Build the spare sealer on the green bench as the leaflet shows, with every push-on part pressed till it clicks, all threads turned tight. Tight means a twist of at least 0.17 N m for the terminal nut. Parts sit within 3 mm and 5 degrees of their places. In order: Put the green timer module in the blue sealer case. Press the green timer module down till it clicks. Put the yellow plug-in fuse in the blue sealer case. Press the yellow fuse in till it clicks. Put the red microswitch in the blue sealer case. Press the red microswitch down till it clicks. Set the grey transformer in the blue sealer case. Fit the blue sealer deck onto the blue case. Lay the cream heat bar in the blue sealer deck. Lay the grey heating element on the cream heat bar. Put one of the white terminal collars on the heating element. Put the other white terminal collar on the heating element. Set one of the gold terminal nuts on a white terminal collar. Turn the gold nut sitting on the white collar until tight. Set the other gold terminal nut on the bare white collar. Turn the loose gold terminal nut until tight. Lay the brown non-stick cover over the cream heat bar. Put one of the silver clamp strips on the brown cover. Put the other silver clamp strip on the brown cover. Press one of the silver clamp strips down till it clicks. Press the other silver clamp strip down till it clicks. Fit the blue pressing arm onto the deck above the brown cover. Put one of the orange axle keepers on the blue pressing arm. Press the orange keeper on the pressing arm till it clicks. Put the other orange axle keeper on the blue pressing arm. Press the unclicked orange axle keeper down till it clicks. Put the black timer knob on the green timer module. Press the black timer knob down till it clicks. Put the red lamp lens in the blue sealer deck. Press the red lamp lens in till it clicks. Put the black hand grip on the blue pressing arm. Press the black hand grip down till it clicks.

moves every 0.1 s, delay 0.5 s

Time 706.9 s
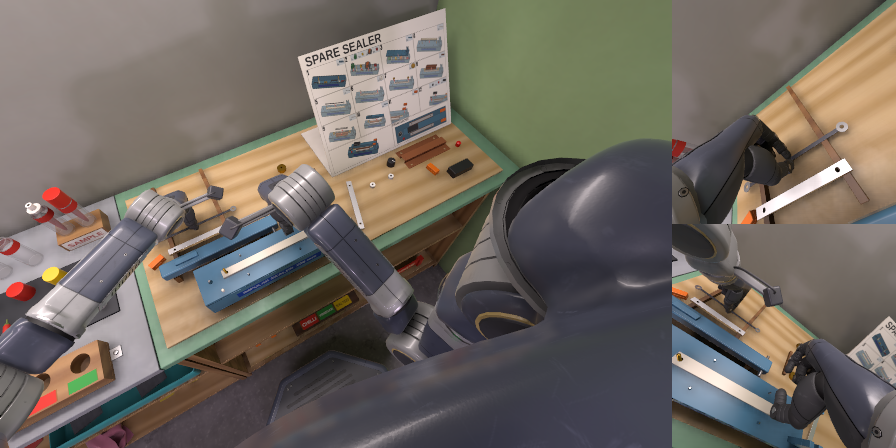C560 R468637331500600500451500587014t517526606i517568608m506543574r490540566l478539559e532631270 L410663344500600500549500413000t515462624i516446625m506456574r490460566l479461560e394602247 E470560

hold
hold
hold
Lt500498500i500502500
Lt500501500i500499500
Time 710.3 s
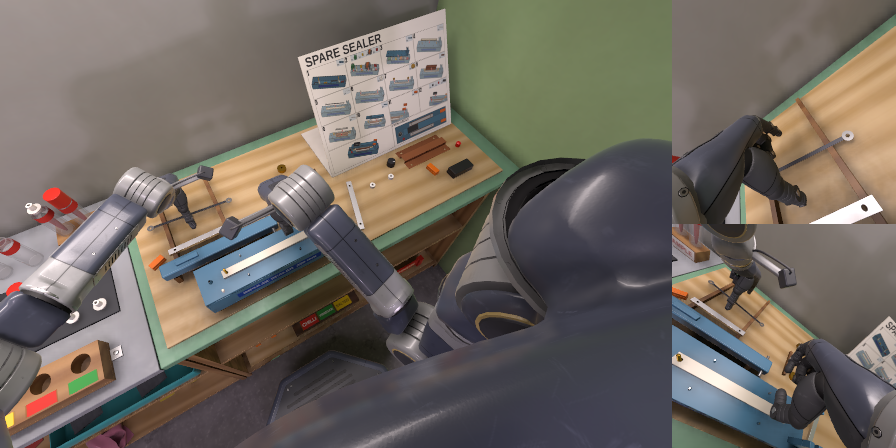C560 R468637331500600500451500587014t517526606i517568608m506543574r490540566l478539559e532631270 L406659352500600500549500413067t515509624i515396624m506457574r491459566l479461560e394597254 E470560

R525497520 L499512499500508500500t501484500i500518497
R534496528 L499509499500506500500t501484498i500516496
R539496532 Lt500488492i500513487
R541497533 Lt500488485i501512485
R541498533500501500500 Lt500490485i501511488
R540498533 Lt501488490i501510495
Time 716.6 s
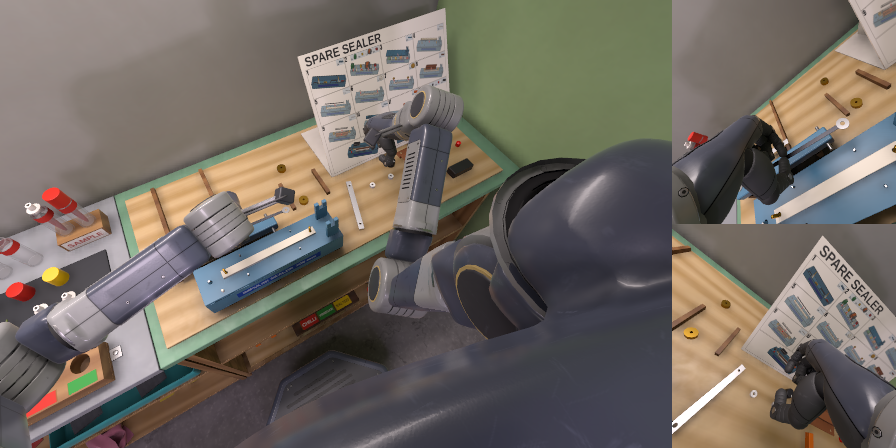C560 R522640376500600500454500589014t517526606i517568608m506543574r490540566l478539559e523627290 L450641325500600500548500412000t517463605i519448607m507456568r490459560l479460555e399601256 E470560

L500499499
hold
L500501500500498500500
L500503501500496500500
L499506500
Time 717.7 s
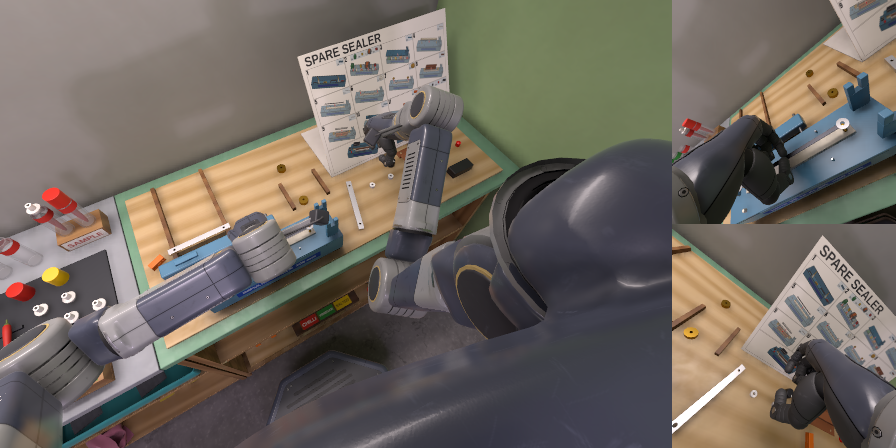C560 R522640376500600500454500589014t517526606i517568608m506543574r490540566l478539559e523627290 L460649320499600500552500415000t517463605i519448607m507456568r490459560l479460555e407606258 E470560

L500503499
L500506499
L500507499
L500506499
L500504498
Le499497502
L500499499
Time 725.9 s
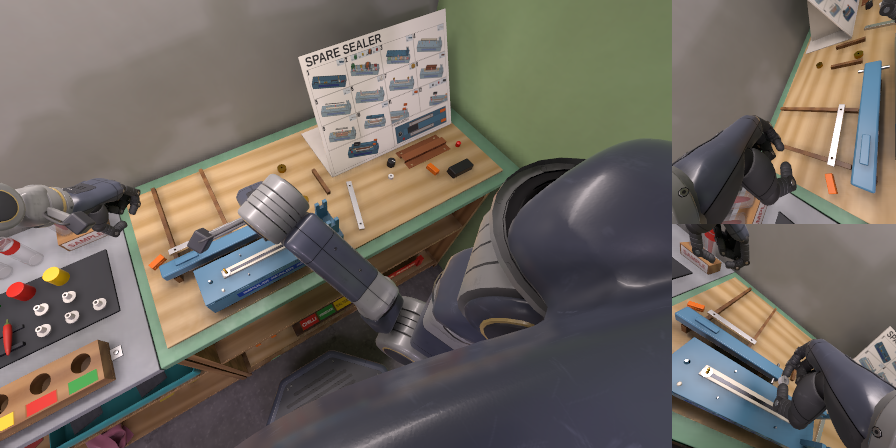C560 R459635323500600500451500587003t517534606i519558607m506545562r490542556l478542551e527631273 L391637330500600500474500404008t517470606i518437607m507457574r490460566l479461559e375581229 E470560

R486510487
R495504495
R500500499500499501500
hold
hold
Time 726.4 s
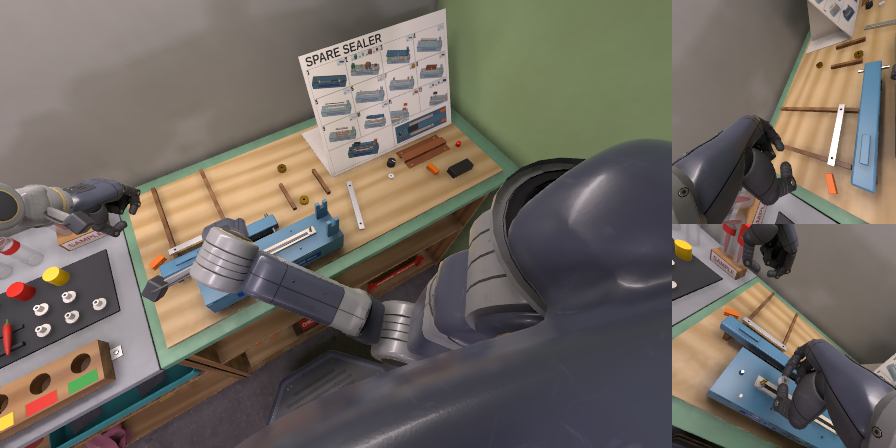C560 R443644310500600500451501587003t517534606i519558607m506545562r490542556l478542551e524630272 L391637330500600500474500404008t517470606i518437607m507457574r490460566l479461559e375581229 E470560

R503502500504500497500
R503505500507500495500
R502508499505500497500
R502510499
R502512500
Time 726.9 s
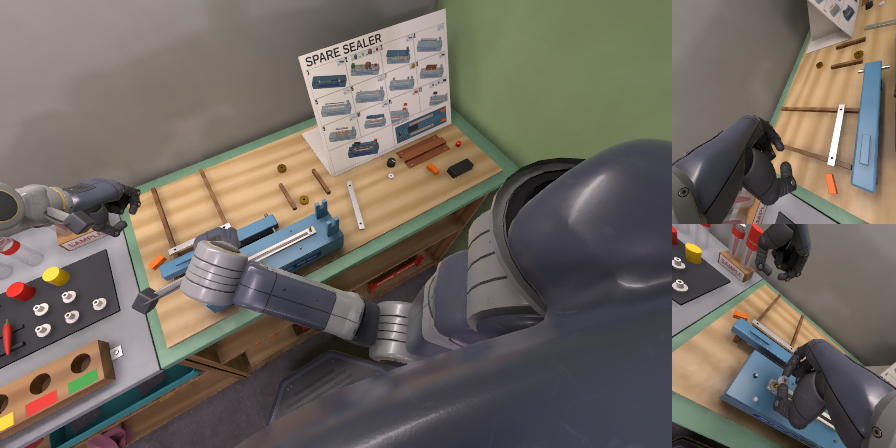C560 R440646308500600500450500587003t517534606i519558607m506545562r490542556l478542551e523630272 L391637330500600500474500404008t517470606i518437607m507457574r490460566l479461559e375581229 E470560

R502511500
R501506500
hold
hold
hold
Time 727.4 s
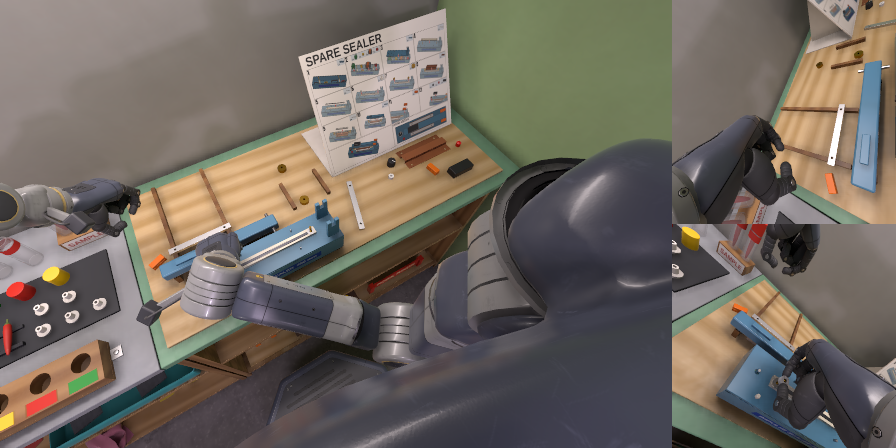C560 R441651308505600506450497587003t517534606i519558607m506545562r490542556l478542551e524630271 L391637330500600500474500404008t517470606i518437607m507457574r490460566l479461559e375581229 E470560

hold
R502500500
R503500500
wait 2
Rt501503499i500496499
Rt500501500i500499500
Rt500499500i500501500
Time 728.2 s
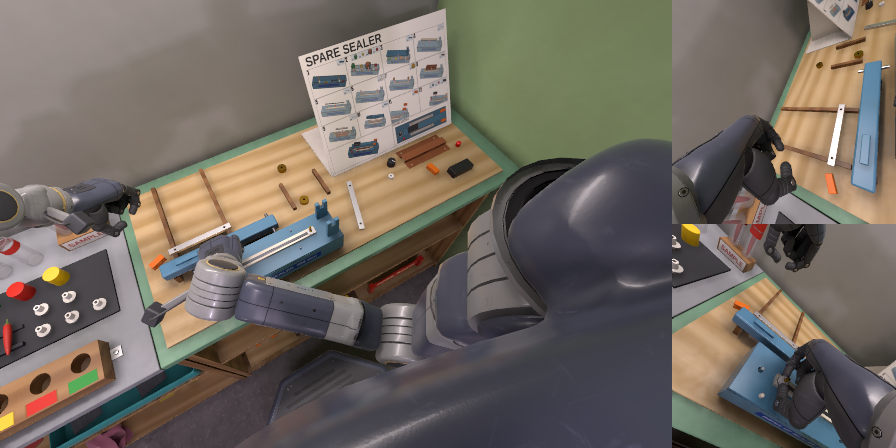C560 R441653308504600506450497587003t517534606i519558607m506545562r490542556l478542551e525631271 L391637330500600500474500404008t517470606i518437607m507457574r490460566l479461559e375581229 E470560

Rt500498500i500502500
Rt500496500i500503499
R501500500t500495502i500504500
R501500500500500500500t499496500i499505500m500499505r500500503l501498503
Rm500498507r500499504l500499503
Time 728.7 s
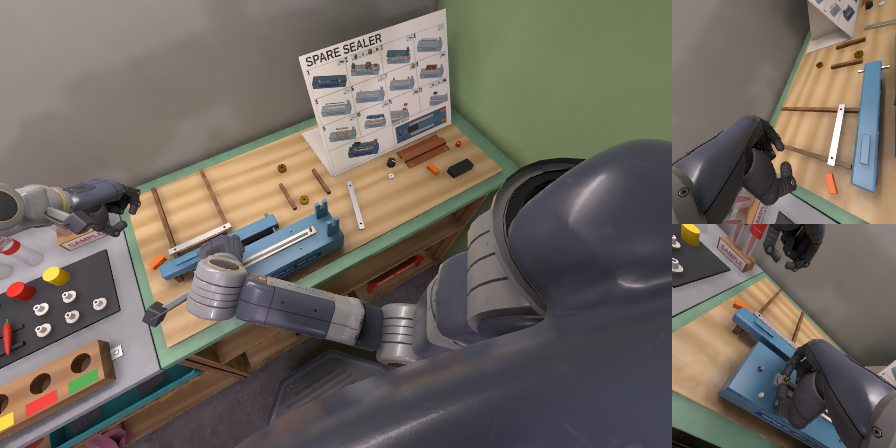C560 R441653308504600506450497587003t518534606i518559608m506545562r490542556l478542551e526631271 L391637330500600500474500404008t517470606i518437607m507457574r490460566l479461559e375581229 E470560

Rm500499508r500500505l501498505
Ri500501500m500500506r500500504l500499502
Rm500500505r500500504l500500502
Rr500500502l500500502
R501497499m500500502r500500502
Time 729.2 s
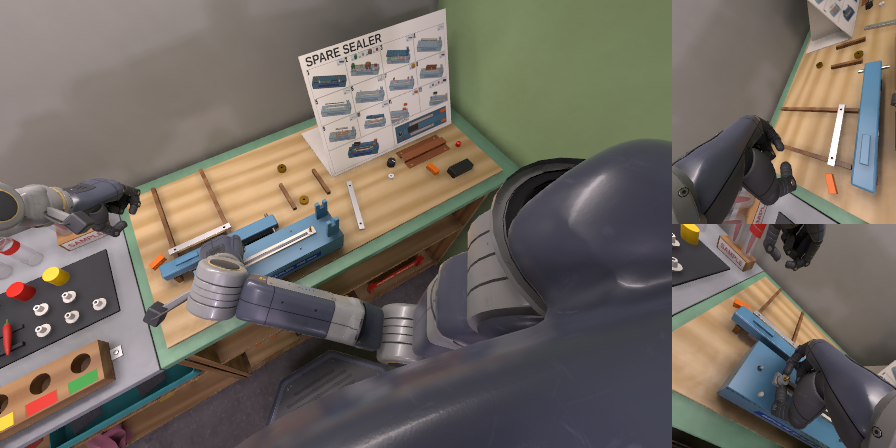C560 R442653308505600506450497587011t518528607i518563608m506545563r490542557l478542552e526631271 L391637330500600500474500404008t517470606i518437607m507457574r490460566l479461559e375581229 E470560

R501488499r500500502
R502479502l500500501
R509478515500497500500r500499501l500500501
R518483529500493500500r500499501
R524490538499490500500
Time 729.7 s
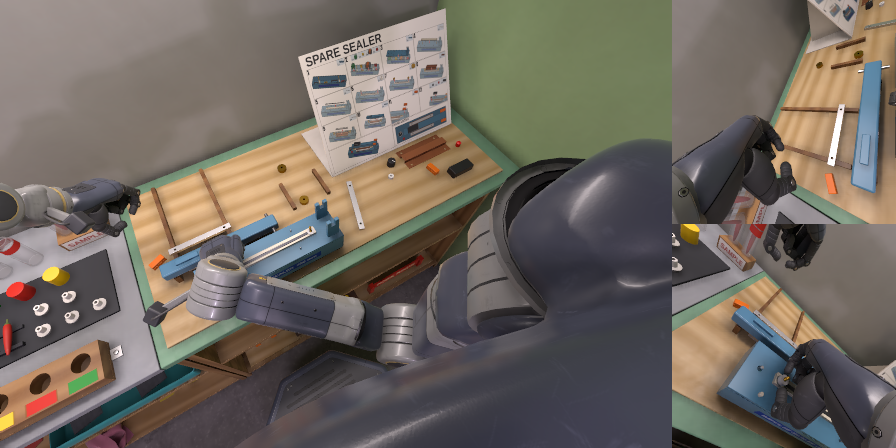C560 R442653308505600506450497587012t517528606i518566608m506543573r490542563l478540556e526631271 L391637330500600500474500404008t517470606i518437607m507457574r490460566l479461559e375581229 E470560

R526495543499489501500r500499501
R527497545500489501500l501499501
R527497545500489500500
R528497544500488500500
R530497543500488500500
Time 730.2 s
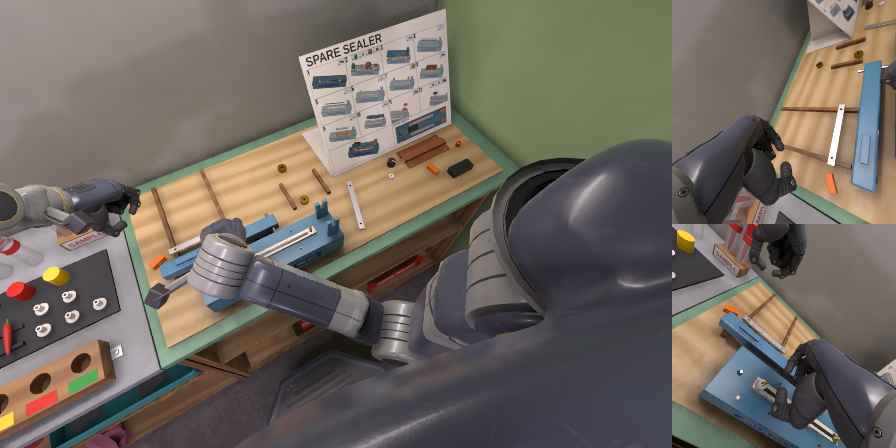C560 R445645315504600506446497584012t517528606i518566608m506543574r490541565l478540558e525631272 L391637330500600500474500404008t517470606i518437607m507457574r490460566l479461559e375581229 E470560

R532497542500487501500
R534498541499486501500
R536498539499486500500
R537499537500486500500
R538499535500485500500
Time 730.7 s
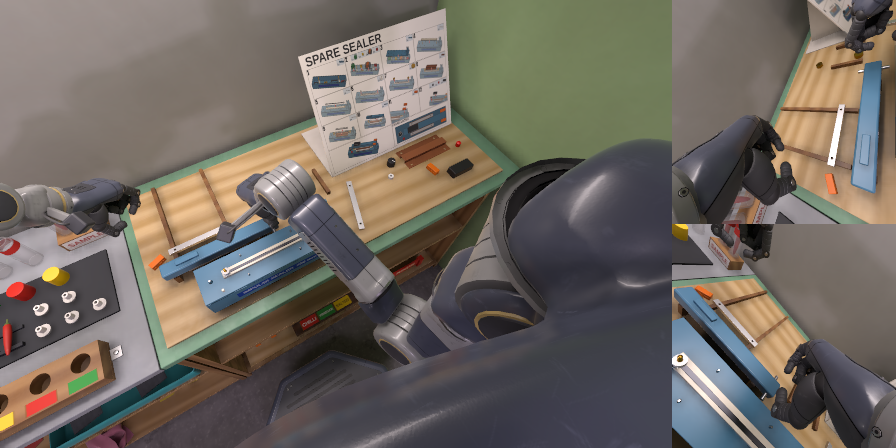C560 R459643339503600505429498570012t517528606i518566608m506543574r490540566l479539559e527631274 L391637330500600500474500404008t517470606i518437607m507457574r490460566l479461559e375581229 E470560

R540499533500484500500
R542501531500483500500
R542504529499483499500
R542508525499484499500
R542511520499484500500e509484531
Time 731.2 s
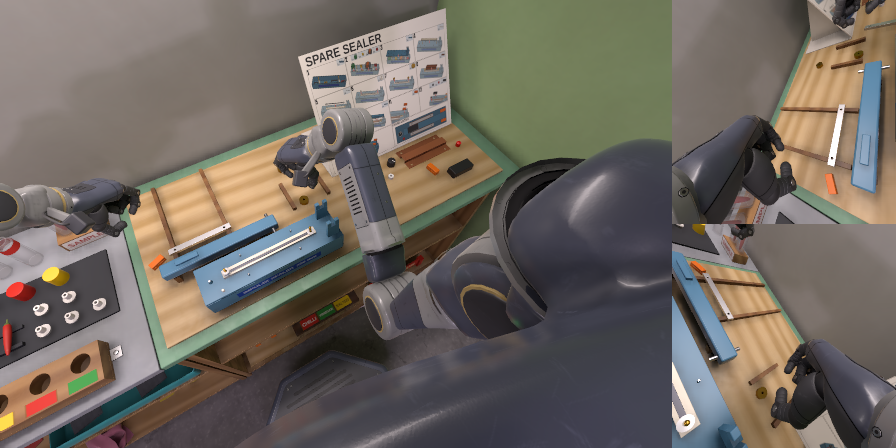C560 R478642361500600504414498550012t517528606i518566608m506543574r490540566l479539559e522628285 L391637330500600500474500404008t517470606i518437607m507457574r490460566l479461559e375581228 E470560

R541515515500485500500
R540518511500485499500
R538521506500486499500
R536522503500487499500
R535524501499487499500
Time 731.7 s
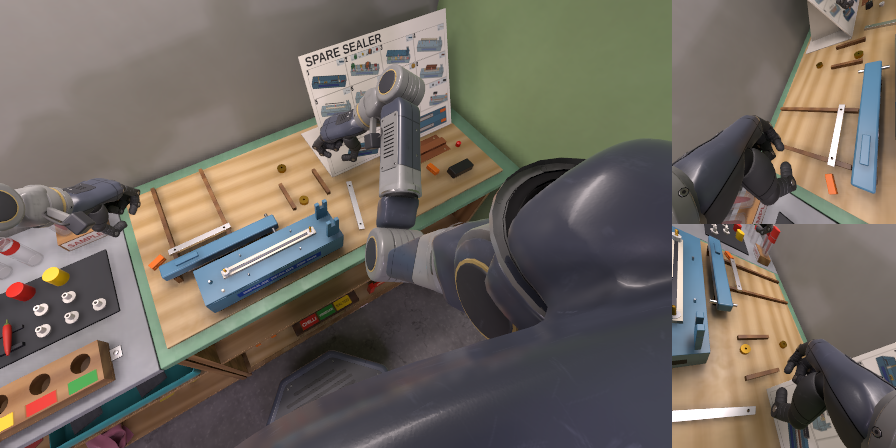C560 R500644378499600502402499522012t517528606i518566608m506543574r490540566l479539559e523621304 L391637330500600500474500404008t517470606i518437607m507457574r490460566l479461559e375581228 E470560

R533524500499488499500
R529521500500490499500
R523516500500492500500
R513508499500495500500
hold
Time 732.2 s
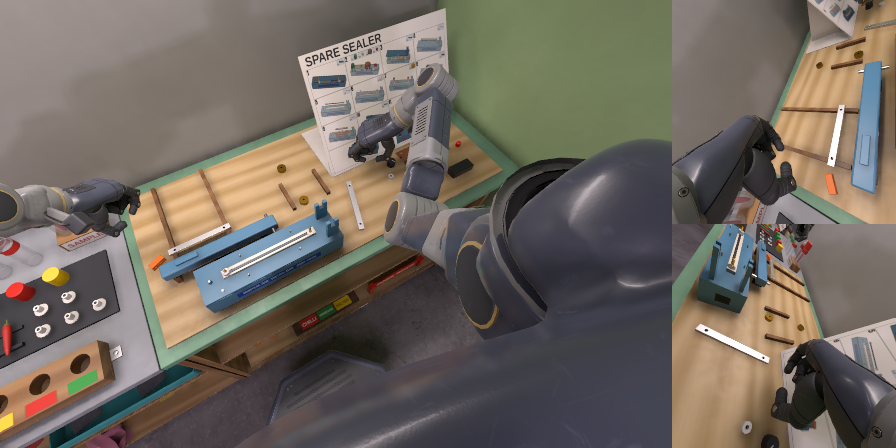C560 R521654383499600501400499494012t517528606i518566608m506543574r490540566l479539559e532615315 L391637330500600500474500404008t517470606i518437607m507457574r490460566l479461559e375581228 E470560

hold
hold
hold
R500500499
R500504499i500501500
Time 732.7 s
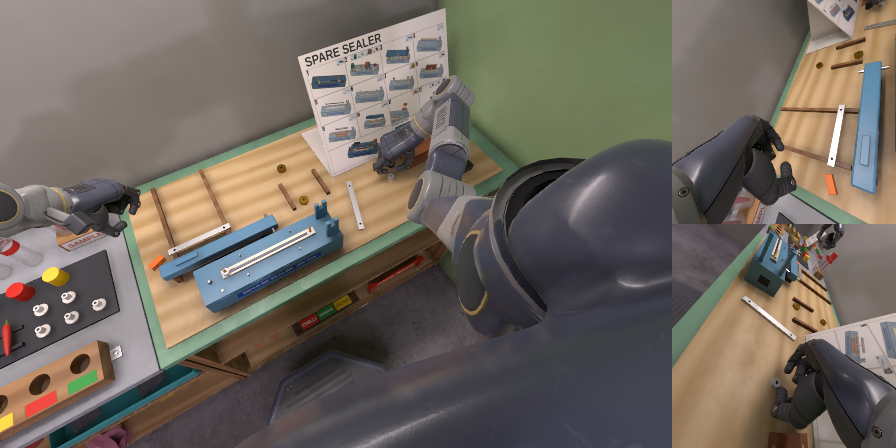C560 R535665383499600499403499477012t517528606i518566608m506543574r490540566l479539559e541609321 L391637330500600500474500404008t517470606i518437607m507457574r490460566l479461559e375581228 E470560

R499511498501500499500
R499513498
R499511498
R500507499
hold
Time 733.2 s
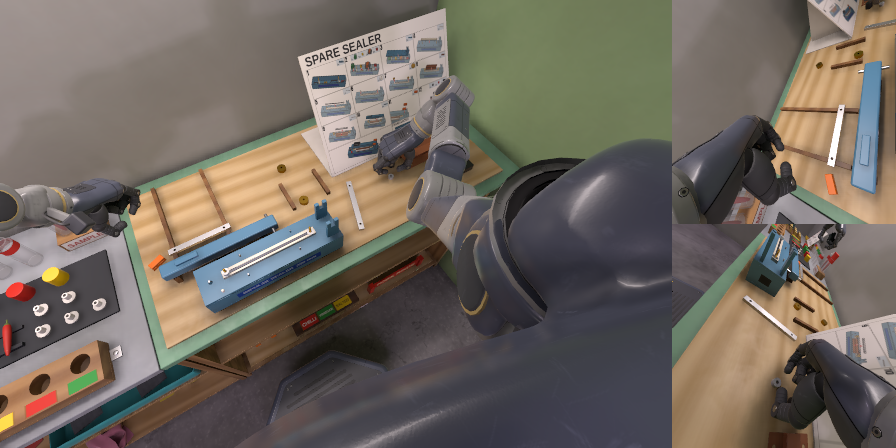C560 R535665383500600500403499477012t517528606i518566608m506543574r490540566l479539559e541609321 L391637330500600500474500404008t517470606i518437607m507457574r490460566l479461559e375581228 E470560

Rt500499500
hold
hold
Rt501505500i500496501
hold
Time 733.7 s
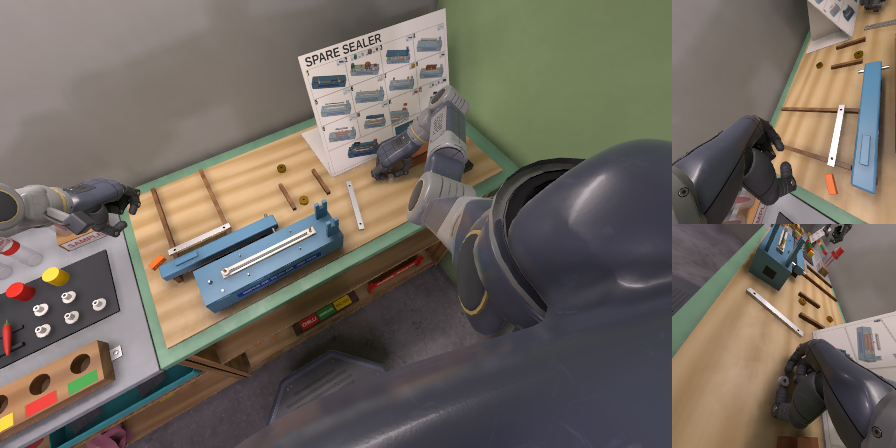C560 R534670383500600500403500477012t517528606i518567607m506543574r490540566l479539559e541610321 L391637330500600500474500404008t517470606i518437607m507457574r490460566l479461559e375581228 E470560

Ri500496501
Rt500502500i500495500
Rt500501500
Rt500501500i501495500
Rt500502500i501496500
Rt500503500i501496500
Rt500499500i499500500
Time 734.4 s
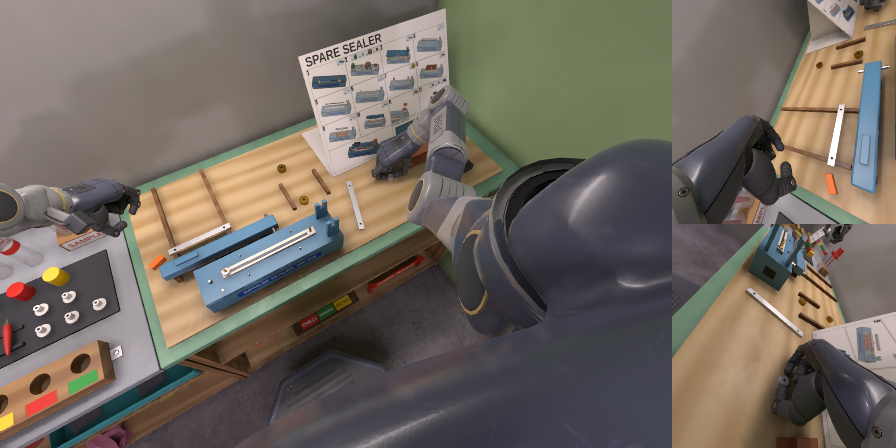C560 R534670383500600500403500477007t518531606i518564608m506543574r490540566l479539559e541610321 L391637330500600500474500404008t517470606i518437607m507457574r490460566l479461559e375581228 E470560

Rt500501499i500498499m500500499r500500499l500500499
Rt500504497i500496498m500500497r500500497l501500497
hold
R501495499t501505498i501495498m500500497r500500497
R501486498m500500497r500500497l501500498
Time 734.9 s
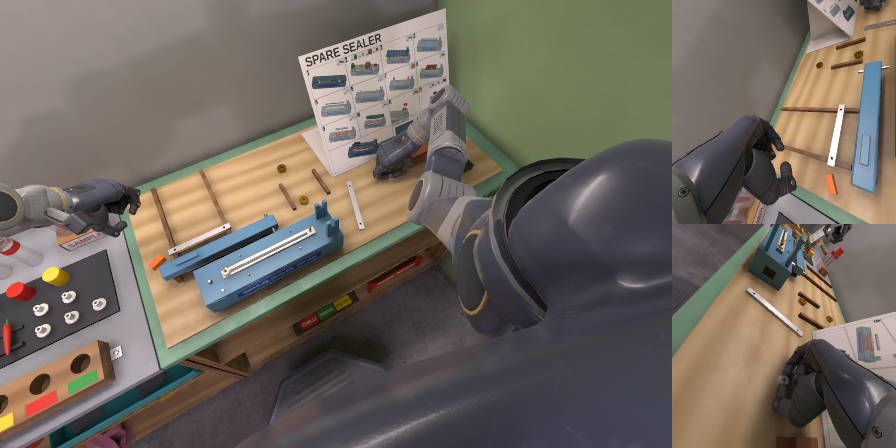C560 R534670383500600500403500477003t518533607i519559608m506543574r490540566l479539559e541610321 L391637330500600500474500404008t517470606i518437607m507457574r490460566l479461559e375581228 E470560

R500472499m500500497l501500498
R500458499m500500497r500500497l500500498
R500448499m500500497r500500497l500500498
R500444499
R498452498500498500500i501495498m500500497r500501497l500501498e513492507
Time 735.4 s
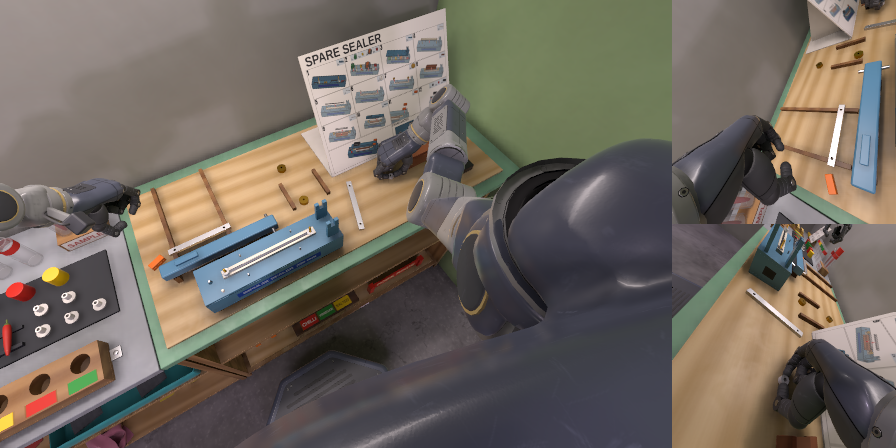C560 R534669383501600500403501477002t518534605i518559607m506544570r490540563l479539556e541610320 L391637330500600500474500404008t517470606i518437607m507457574r490460566l479461559e375581228 E470560

R494471494500494500500e529497500
R493485490499491501500e532498497
R492490489499490501500m500501498r500501499l500501499e527496498
R491490490499491501500e523493500
R486491485500487500500e522492500
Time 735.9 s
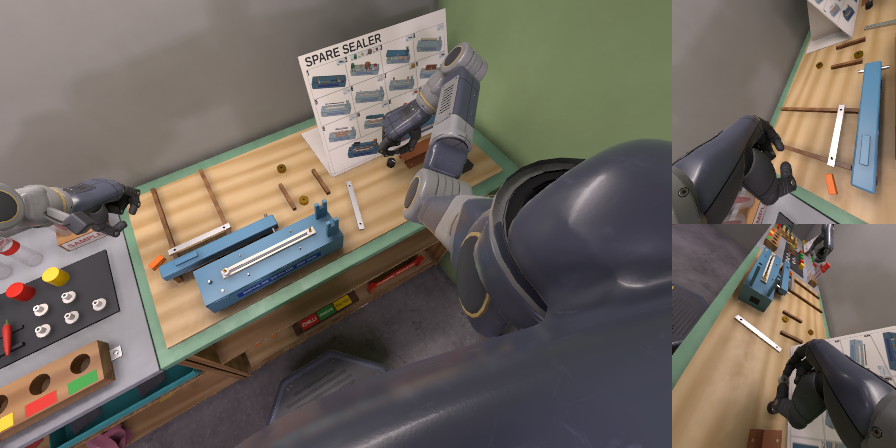C560 R534644383501600501403501477002t518534606i519559607m506544566r490539559l479539553e539609322 L391637330500600500474500404008t517470606i518437607m507457574r490460566l479461559e375581228 E470560

R478495477500477500500r500501499l500501499e522490501
R472499469500470501500e519488503
R470500467499468501500e513486506
R469500467499468500500r499501499e506484510
R468500467499468500500e500484513
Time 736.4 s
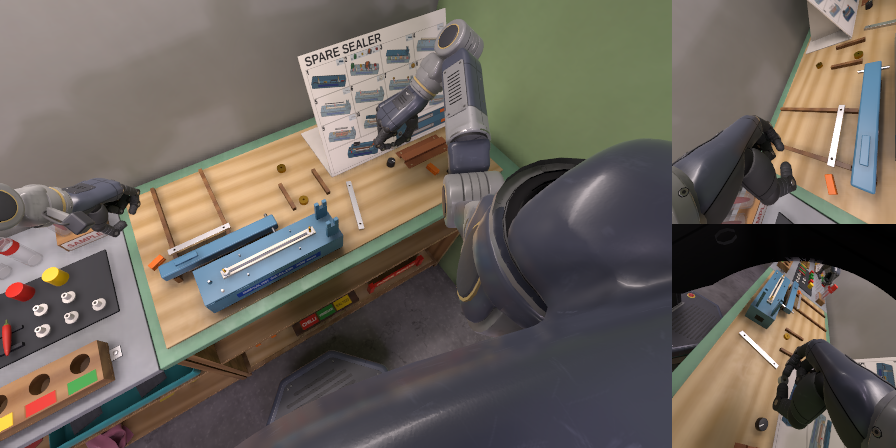C560 R529636378500600500408501460002t518534606i519559607m506545563r490541557l478541552e554607321 L391637330500600500474500404008t517470606i518437607m507457574r490460566l479461559e375581228 E470560

R468500467500468501500e494484515
R469499468500467501500e489483516
R468499468500467501500e484480519
R468500468499468501500e481475521
R469499468499468500500e476471522
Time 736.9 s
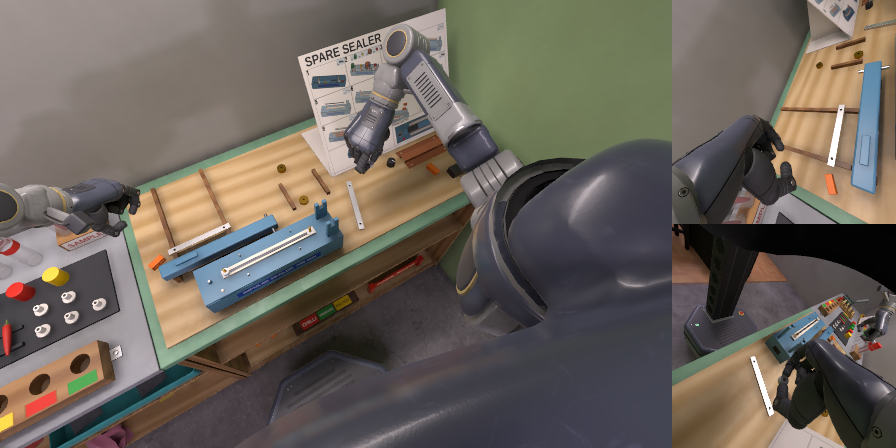C560 R514635362501600500444501417002t518534606i519559607m506545563r490542556l478542551e563601323 L391637330500600500474500404008t517470606i518437607m507457574r490460566l479461559e375581228 E470560

R469499468500468500500e470469522
R471504469500469501500e465470519
R474512471500472501500e462477513
R480520478500479500500e466486507
R491526490500490500500e480497502
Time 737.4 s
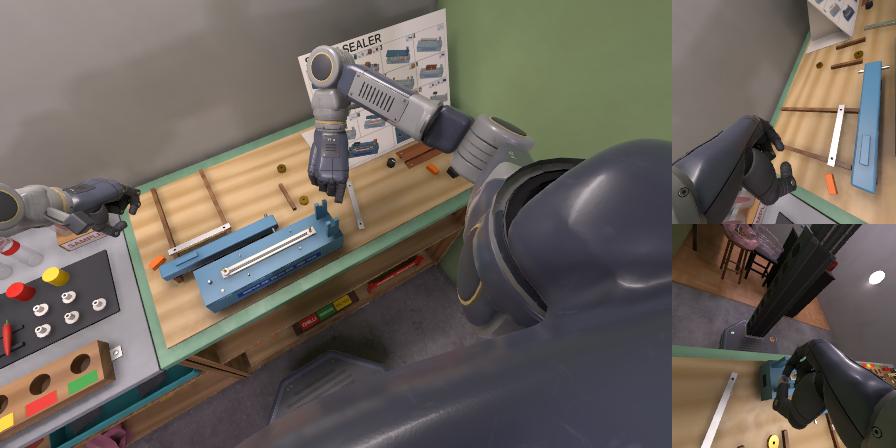C560 R496635345500600500502500400002t518534606i519559607m506545563r490542556l478542551e557590332 L391637330500600500474500404008t517470606i518437607m507457574r490460566l479461559e375581228 E470560

R499522498e492504499
R502511500e498504499
R501502499
hold
hold
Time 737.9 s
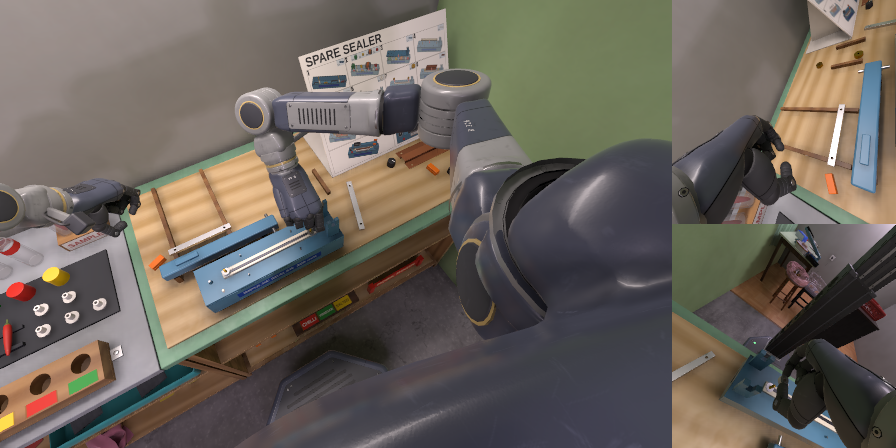C560 R483642331500600501550500413002t518534606i519559607m506545563r490542556l478542551e540577340 L391637330500600500474500404008t517470606i518437607m507457574r490460566l479461559e375581228 E470560

hold
R500501500498500500500
R500502500497500499500
R500506500498500499500
R500510499
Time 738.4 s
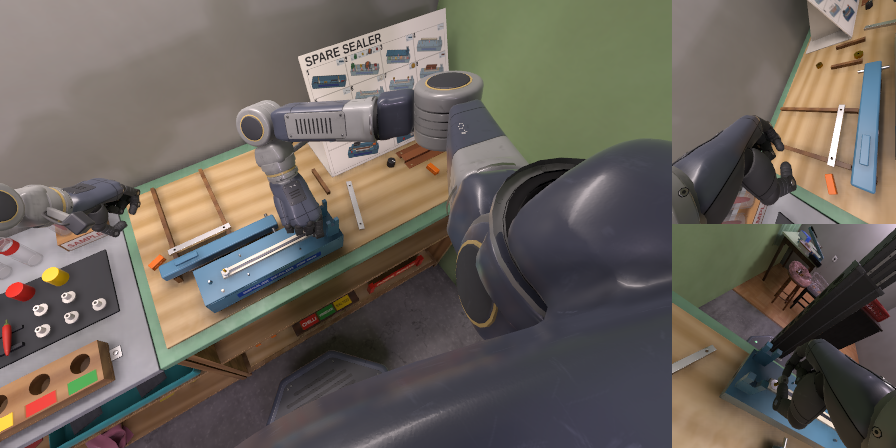C560 R482646331500600500550500413002t518534606i519559607m506545563r490542556l478542551e538578340 L391637330500600500474500404008t517470606i518437607m507457574r490460566l479461559e375581228 E470560

R501512499
R501512499
R501507500
hold
R501500500
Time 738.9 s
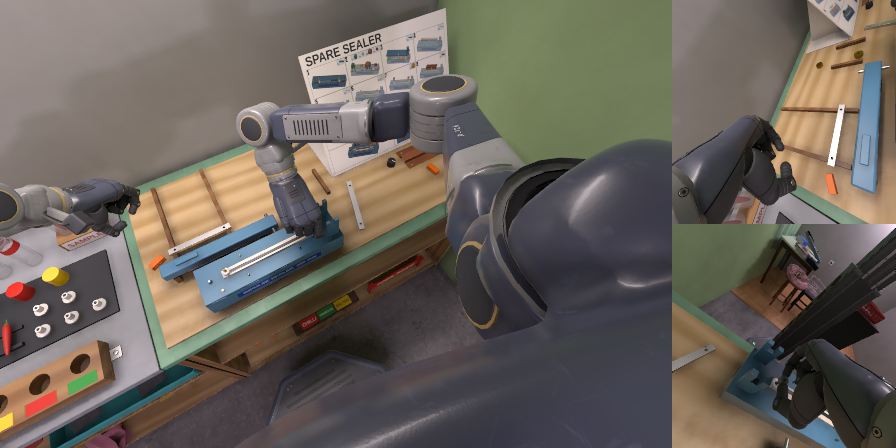C560 R482648331501600497550497413002t518534606i519559607m506545563r490542556l478542551e536579340 L391637330500600500474500404008t517470606i518437607m507457574r490460566l479461559e375581228 E470560

hold
Rt500503499
Rt500501500i500498500
Rt500499500i500501500
Rt500498500i500502500
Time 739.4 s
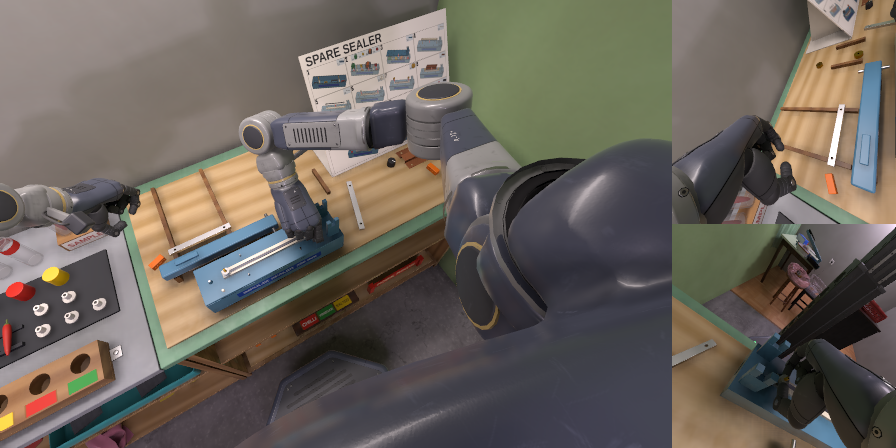C560 R482652331501600497550497413002t518534605i519559607m506545563r490542556l478542551e536581339 L391637330500600500474500404008t517470606i518437607m507457574r490460566l479461559e375581228 E470560

Rt500496500i500503499
Rt500495501i499504499
Ri499505500m500499505r500500503l501498504
Rm500498507r500499504l500499503
Rt500499500m500498508r500498507l501498506
Rm500500506r500500504
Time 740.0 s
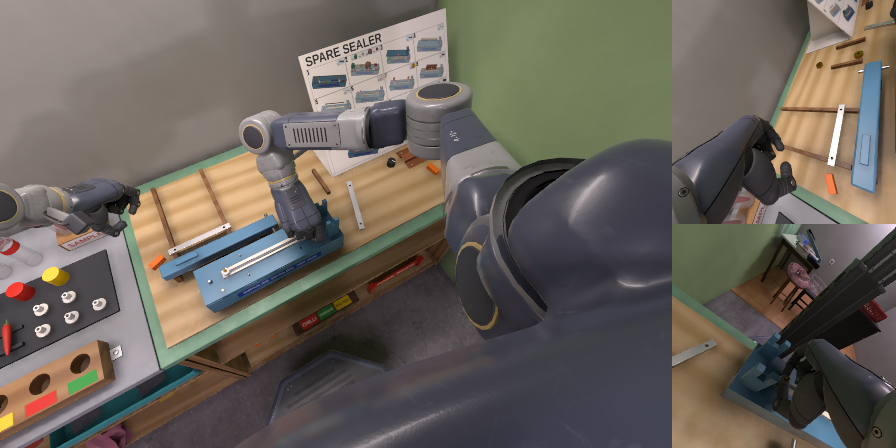C560 R482652331501600497550497413005t518533606i519561608m506545563r490542556l478542551e536581339 L391637330500600500474500404008t517470606i518437607m507457574r490460566l479461559e375581228 E470560

R501498499m500501505r500500504l500500503
R501491499r500500502l500500502
R501485499r500500502l500500502
R500488500r500500502
R500493500e498494502
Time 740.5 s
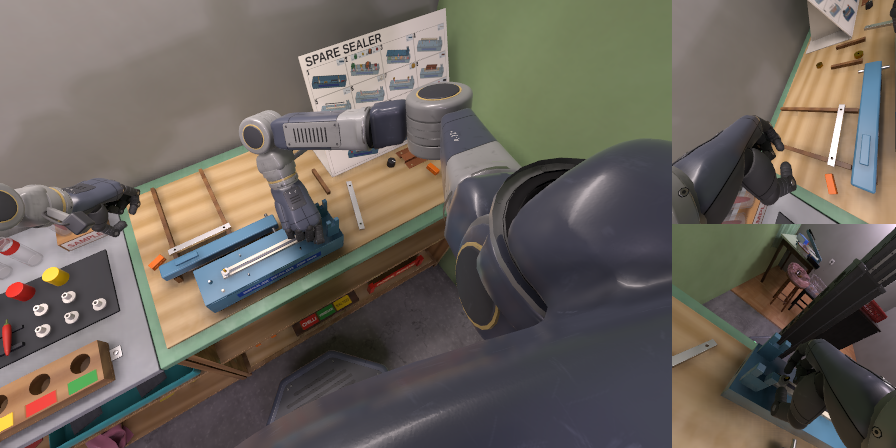C560 R482652331501600497550497413011t517528606i518566608m506542570r490541561l478540555e536581339 L391637330500600500474500404008t517470606i518437607m507457574r490460566l479461559e375581228 E470560

Rr500499501l501500501
hold
hold
Rt500499501i499501502
Rt501493509i498509511
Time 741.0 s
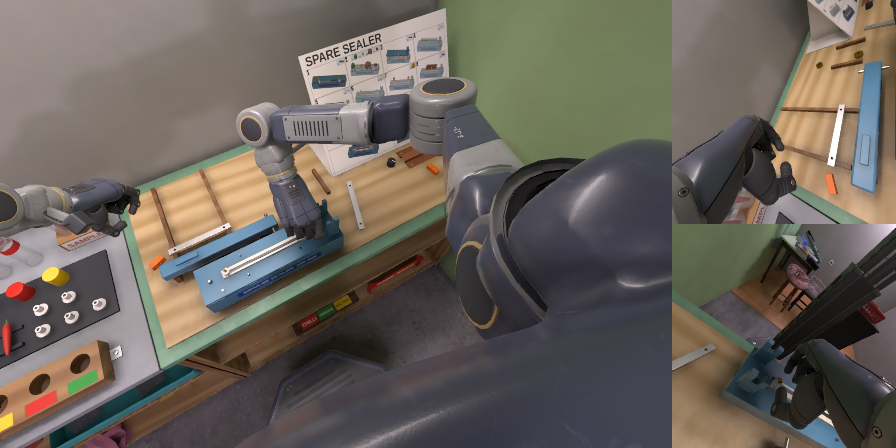C560 R482648331501600497550497413012t518528606i518566608m506544574r490541565l478539559e536580339 L391637330500600500474500404008t517470606i518437607m507457574r490460566l479461559e375581228 E470560

Rt501479517i497524517
Rt500470517i498532514
Rt498469508i500526505
Rt497479500i501516498
Rt497489498i501506498
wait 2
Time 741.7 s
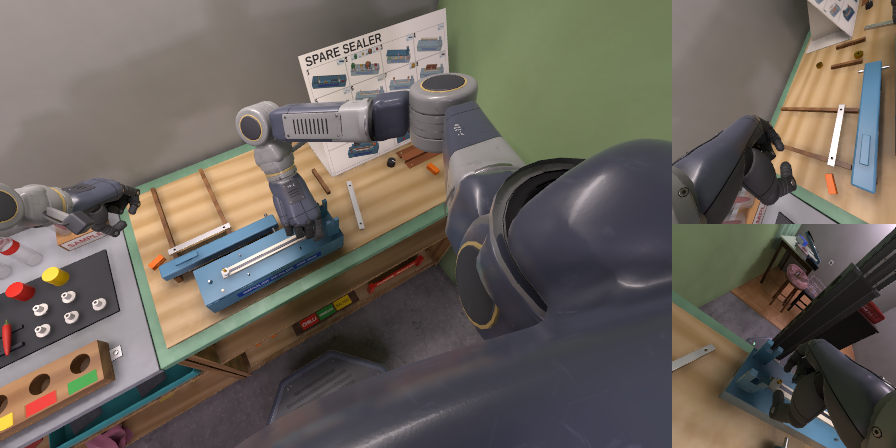C560 R482647331501600497550497413024t518521615i515576619m506544574r490540566l479539560e536578340 L391637330500600500474500404008t517470606i518437607m507457574r490460566l479461559e375581228 E470560

hold
R498494507500511500500t501501500i500499500
R494488516500522500500t501509501i500491500
R492486522500528501500t500516501i500489500
R491485524501530501500t500515501e509495501
R491486525501532500500t500513500i500491499e509494501
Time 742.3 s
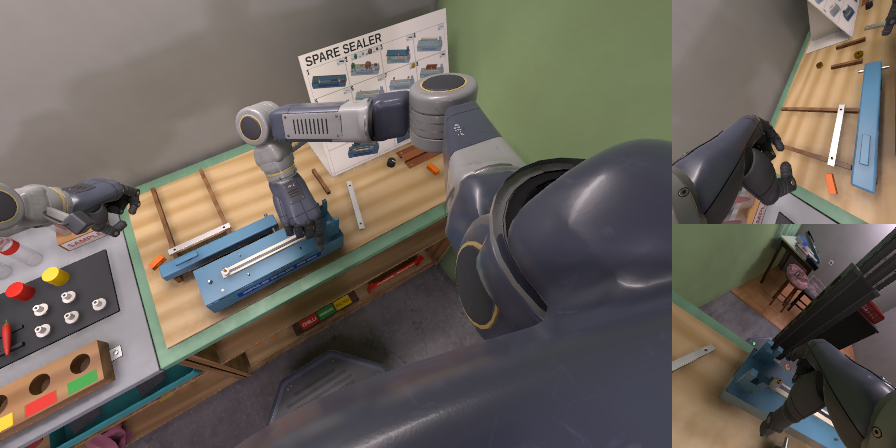C560 R482647331501600497550497413069t515488623i515602625m506544574r490540566l479539560e536578340 L391637330500600500474500404008t517470606i518437607m507457574r490460566l479461559e375581228 E470560

R491487525500532500500t500513500i500488500e509497500
R491490524500532500500t500514500i500487500e509500499
R490492525501532500500t500512500i500488500e509500499
R490494525501532500500t500502500i500498500e509501499
R491495525501532500500t500505499i500494499m500500498r500500498l500500498e510502498
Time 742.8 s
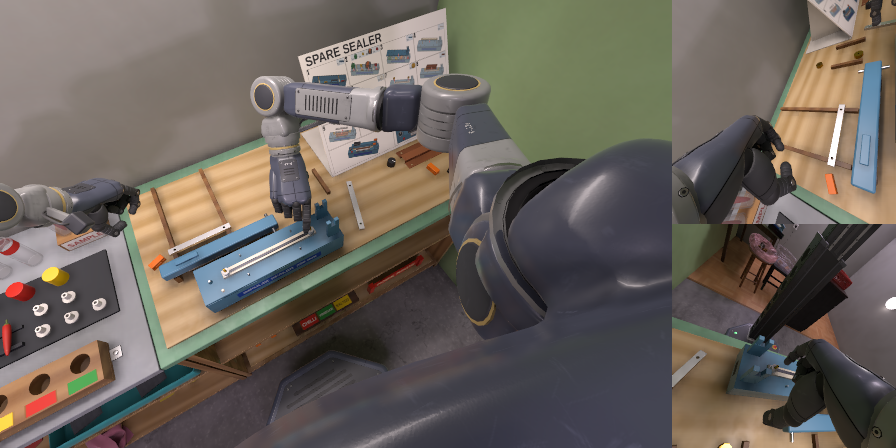C560 R478642340500600498513498401050t515502624i515590625m506544574r490540566l479539560e540578340 L391637330500600500474500404008t517470606i518437607m507457574r490460566l479461559e375581228 E470560

R491497524501532500500t500502500i500498500m499500500r500500501l500499500e510502498
R491500524501532500500r500500501e509502498
R490504524501532500500t500501500i500498500m500500501r500500501l500500501e507503498
R490508524501532500500t500506499i500493499m500500498r500500498l500501498e506505497
R491513524501532500500t500502500i500498500m501500500r500500499l500501500e504507497
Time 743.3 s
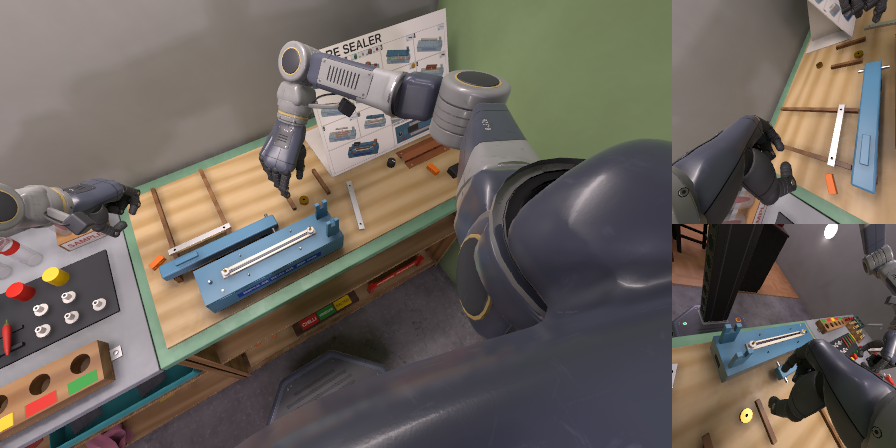C560 R473637354499600498453498412026t515518624i515575625m506544574r490540566l479539560e546577340 L391637330500600500474500404008t517470606i518437607m507457574r490460566l479461559e375581228 E470560

R491516524501532500500t500506499i500495499m500500499r500500499l501500499e501507498
R490521524500532500500t500497501i500504501m500500502r500500501l501500501e497507498
R490525524500532500500e493507499
R490529524501531500500r500500501l500500501e489508500
R490531523501530500500e485507500
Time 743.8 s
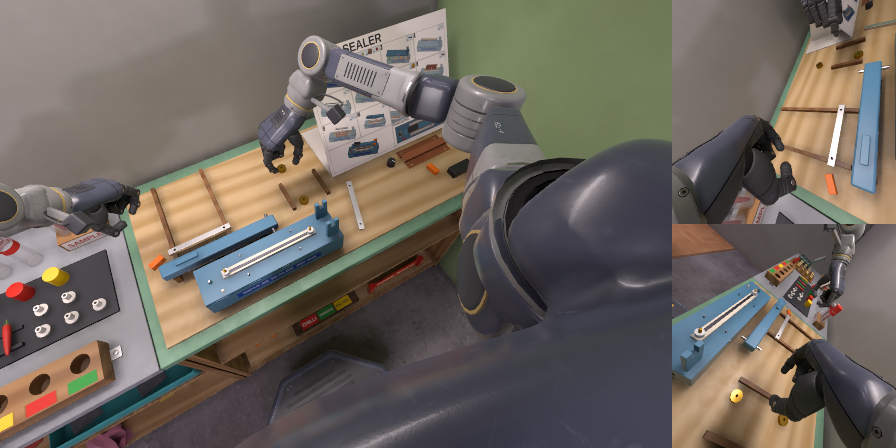C560 R467638369499600500411499455021t515521624i515571625m506543573r490540566l478539559e551578338 L391637330500600500474500404008t517470606i518437607m507457574r490460566l479461559e375581228 E470560

R492527518501525500500
R494520513501519499500
R497511506501510499500
R499503501501503500500
hold
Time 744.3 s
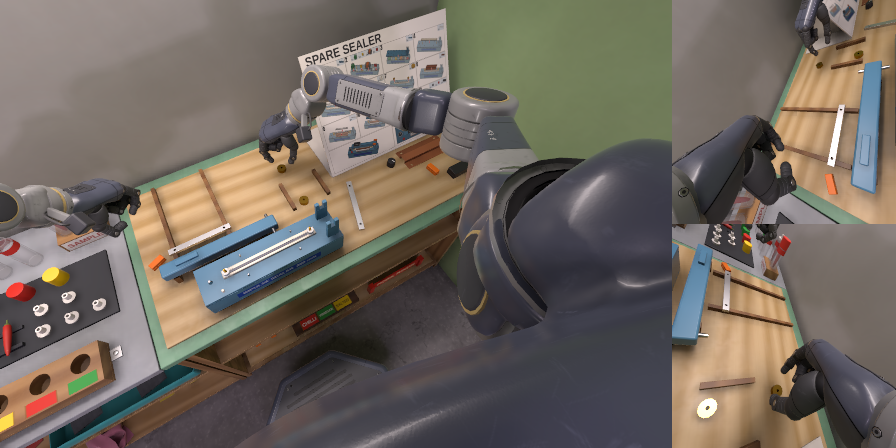C560 R462650383500600499401500515021t515521625i516572626m506543574r490540566l479539559e549582337 L391637330500600500474500404008t517470606i518437607m507457574r490460566l479461559e375581228 E470560

hold
hold
hold
R501500498
hold
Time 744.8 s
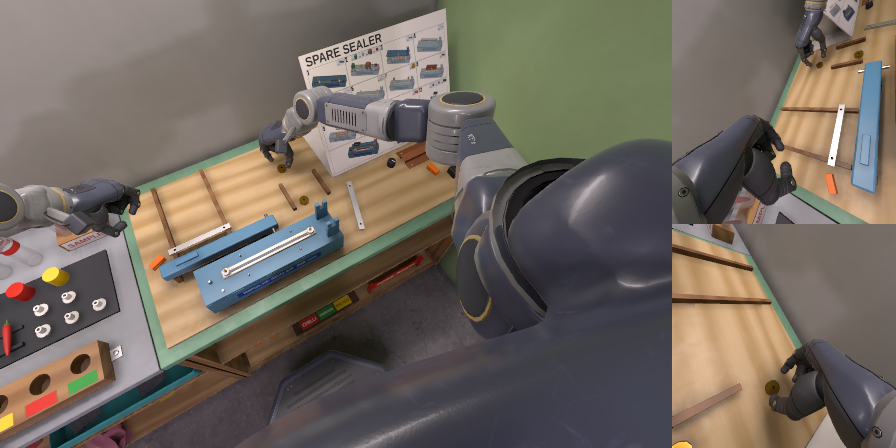C560 R459660390500600500410500543022t515521625i516573626m506543574r490540566l478539559e544583337 L391637330500600500474500404008t517470606i518437607m507457574r490460566l479461559e375581228 E470560

R500499498
R500499498
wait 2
R501507500
R502514501
R501513500
